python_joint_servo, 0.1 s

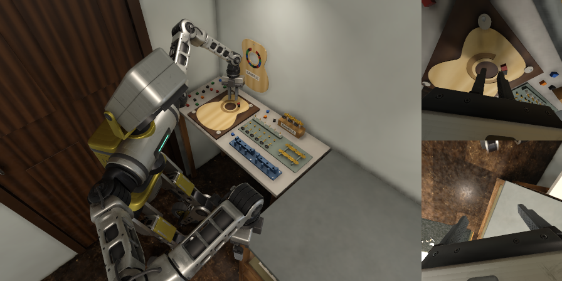R joints 106 45 -90 103 -76 99 -121, 428 -183 221, 0 0 -100, 0 100 0, 110. L joints 23 118 -72 93 -40 55 44, 190 577 48, 4 -25 -97, 100 -2 5, 25. Torso joints 355. Base. Camera 476 -446 950, -26 60 -76, 95 31 -8
right.servo_j([1.857, 0.779, -1.570, 1.795, -1.325, 1.720, -2.106])
right.gripper.move(0.110)
left.servo_j([0.402, 2.068, -1.262, 1.622, -0.707, 0.954, 0.775])
left.gripper.move(0.025)
torso.move(0.355)
base.move(0.000, 0.000, 0.000)

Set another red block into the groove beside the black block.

left.servo_j([0.501, 2.132, -1.403, 1.642, -0.761, 0.914, 0.421])
